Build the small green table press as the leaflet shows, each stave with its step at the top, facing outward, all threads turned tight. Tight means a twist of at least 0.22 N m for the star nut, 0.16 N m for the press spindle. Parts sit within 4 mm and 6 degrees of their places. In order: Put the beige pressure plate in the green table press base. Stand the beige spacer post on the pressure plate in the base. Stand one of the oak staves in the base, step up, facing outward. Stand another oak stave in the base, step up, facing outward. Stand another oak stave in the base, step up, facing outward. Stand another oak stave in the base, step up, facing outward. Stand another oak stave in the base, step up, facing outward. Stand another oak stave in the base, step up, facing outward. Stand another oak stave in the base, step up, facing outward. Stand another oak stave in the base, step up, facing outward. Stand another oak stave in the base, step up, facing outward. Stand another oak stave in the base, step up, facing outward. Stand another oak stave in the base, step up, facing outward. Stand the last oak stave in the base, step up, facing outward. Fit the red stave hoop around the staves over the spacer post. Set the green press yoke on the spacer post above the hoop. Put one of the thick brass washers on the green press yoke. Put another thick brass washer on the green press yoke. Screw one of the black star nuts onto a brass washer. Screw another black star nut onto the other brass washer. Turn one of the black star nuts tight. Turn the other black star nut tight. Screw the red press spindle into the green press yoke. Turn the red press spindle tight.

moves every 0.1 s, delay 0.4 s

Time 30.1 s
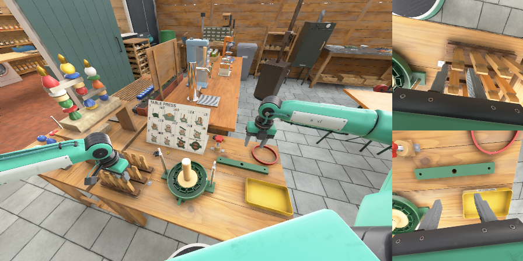C542 R568620356500600500598500482060e643554301 L417638323500600500404500529035e347561265

L500518499
L500525499500499500500
L500524499e502508504
L500517498
L500508498
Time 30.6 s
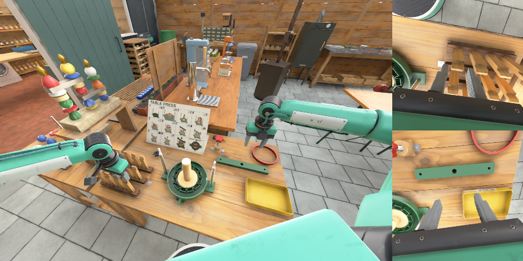C542 R568620356500600500598500482060e643554301 L417639323500600500404500529035e347562265

L500502499
hold
L500500499501500500480
hold
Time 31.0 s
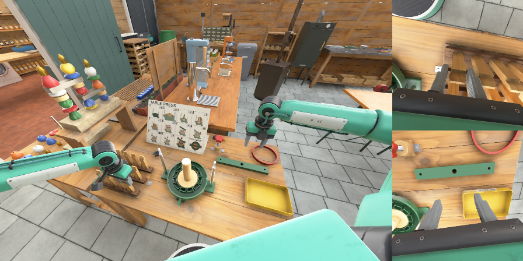C542 R568620356500600500598500482060e643554301 L417648323500600499404500528035e348566266

L500499499500500500500
hold
hold
hold
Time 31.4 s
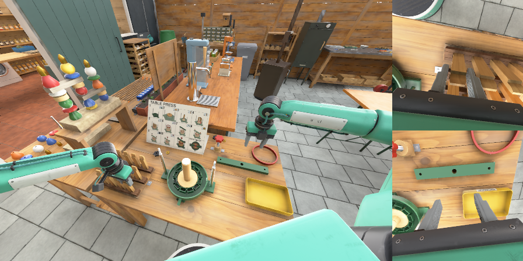C542 R568620356500600500598500482060e643554301 L417649323500600500404500528026e348566266

L499487499
L501475498
L508474498
L517480497500499500500
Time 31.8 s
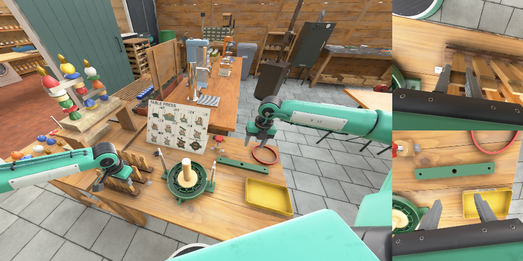C542 R568620356500600500598500482060e643554301 L417649323500600500404500528026e348566266

L532484497500495500500
L546485496500489500500e521496534
R500499499 L553487494499480500500e527496540
L554488493499472500500
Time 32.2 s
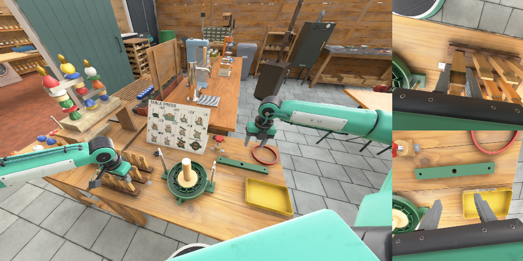C542 R568620356500600500598500482060e643554301 L420641323500600500404500528026e348563266

L555490493500468500500
L555492493500468499500
L554495493500468499500
L554497494500468500500
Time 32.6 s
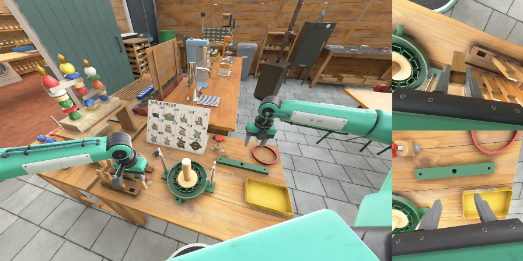C542 R568620356500600500598500482060e642554301 L439635321500600500400500506026e356561278

L555500497500468500500
L555502501500468499500e549508531
L553505508500467499500
L550506516501468500500
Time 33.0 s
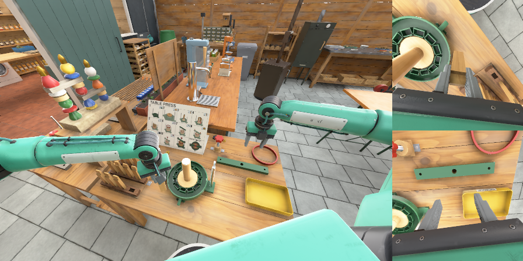C542 R568620356500600500598500482060e642554301 L463632318500600500409500459026e371563295

L545507523501469500500
L539506527501472499500
L527505524500480499500
L515503517500489499500
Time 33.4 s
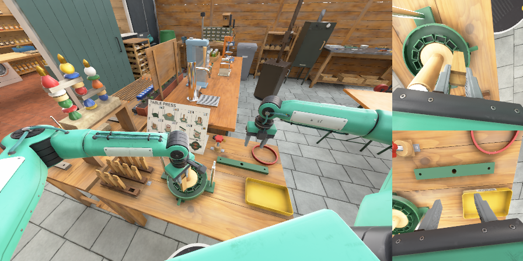C542 R568620356500600500598500482060e642554301 L487634321500600499438499422026e392567308

L505501509501495499500
hold
L499499499
hold
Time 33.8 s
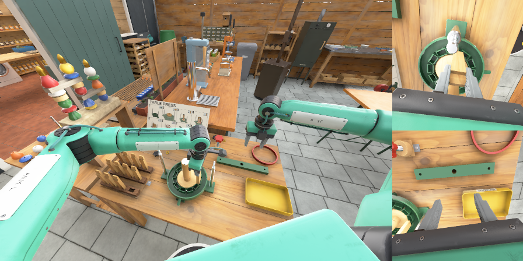C542 R568620356500600500598500482060e642554301 L501636331499600499469499405026e409571314

L500500499
L499503499500499501500
L499507499501499501500
L499510499
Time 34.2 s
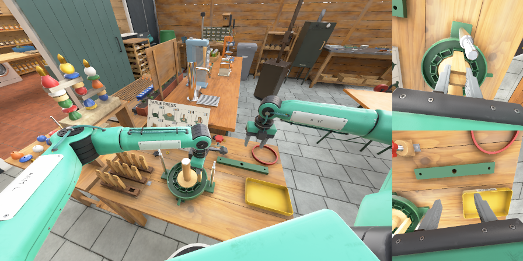C542 R568620356500600500598500482060e642554301 L502637333500600500471500404026e411572315

L499510499
L499511499
L499512499
hold
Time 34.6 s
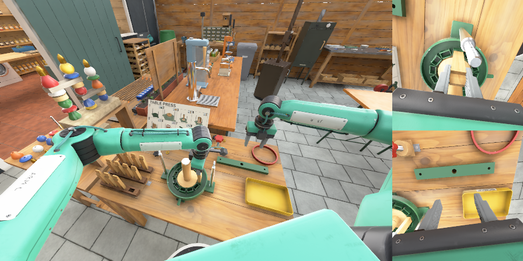C542 R568620356500600500598500482060e642554301 L502639333499600501472500404026e412573315

L499501499
hold
hold
L499500499500500500510
